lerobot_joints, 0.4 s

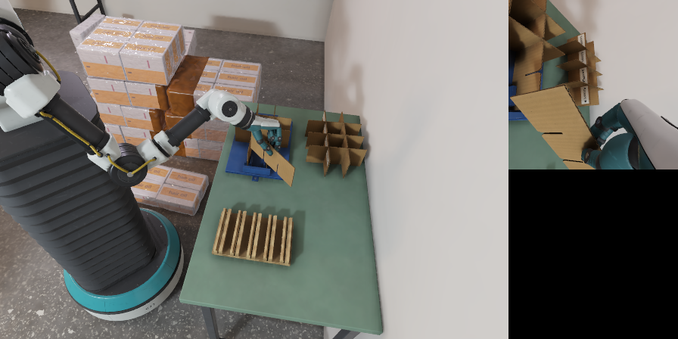R joints 18 17 95 -6 -71 -14, 538 -421 198, 7 -51 -86, 100 8 3, 0, tips 16 40 125, 24 53 126, 7 53 126, -10 43 56, -22 42 51. Torso joints 453. Base. Camera 67 -929 917, 40 51 -76, 81 -58 4
{"j1.pos": 18.5, "j2.pos": 17.4, "j3.pos": 94.8, "j4.pos": -6.0, "j5.pos": -70.5, "j6.pos": -14.0, "grip.pos": 0, "thumb_x.pos": 15.7, "thumb_y.pos": 39.7, "thumb_z.pos": 124.7, "index_x.pos": 23.9, "index_y.pos": 53.2, "index_z.pos": 125.8, "middle_x.pos": 7.2, "middle_y.pos": 52.7, "middle_z.pos": 125.7, "ring_x.pos": -9.8, "ring_y.pos": 42.8, "ring_z.pos": 56.1, "little_x.pos": -21.9, "little_y.pos": 42.1, "little_z.pos": 50.7, "t1.pos": 452.8, "forward.pos": 0.0, "left.pos": 0.0, "turn_left.pos": 0.0}

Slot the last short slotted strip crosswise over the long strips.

{"j1.pos": 19.7, "j2.pos": 15.3, "j3.pos": 97.3, "j4.pos": 5.2, "j5.pos": -69.3, "j6.pos": -31.0, "grip.pos": 0, "thumb_x.pos": 17.3, "thumb_y.pos": 53.6, "thumb_z.pos": 119.8, "index_x.pos": 22.2, "index_y.pos": 46.5, "index_z.pos": 123.4, "middle_x.pos": 6.1, "middle_y.pos": 45.5, "middle_z.pos": 122.3, "ring_x.pos": -9.9, "ring_y.pos": 43.0, "ring_z.pos": 56.1, "little_x.pos": -21.4, "little_y.pos": 41.7, "little_z.pos": 51.2, "t1.pos": 452.9, "forward.pos": 0.0, "left.pos": 0.1, "turn_left.pos": 0.0}
